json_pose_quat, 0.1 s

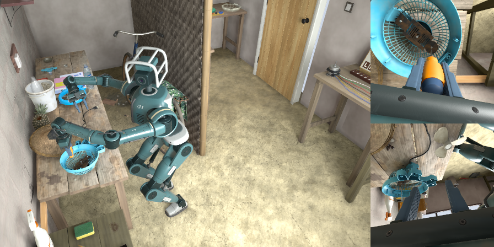R 399 -297 247, -10 65 -76, -99 -11 3, 46. L 567 31 204, -5 1 -100, 37 93 -1, 28. Base. Camera 596 1409 1349, -40 -68 -62, -86 51 -1
{"right": {"position": [0.399, -0.297, 0.247], "rotation": [0.221, -0.693, 0.630, 0.271], "gripper": 0.046}, "left": {"position": [0.567, 0.031, 0.204], "rotation": [0.028, -0.190, -0.981, 0.001], "gripper": 0.028}, "base": [0.000, 0.000, 0.000]}

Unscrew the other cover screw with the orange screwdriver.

{"right": {"position": [0.399, -0.296, 0.247]}, "left": {"position": [0.569, 0.034, 0.205], "rotation": [0.023, -0.417, -0.908, -0.004], "gripper": 0.000}}
